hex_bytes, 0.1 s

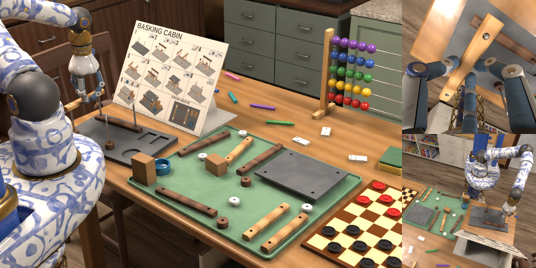R -386 717 1564, -4 100 2, 82 5 -58, 21, tips 0 -24 147, 13 10 145, -12 10 145. Base. Camera 840, -2 48 88, 100 4 0

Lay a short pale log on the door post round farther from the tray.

80180983C800800800F40800800800800800800800800800800800800
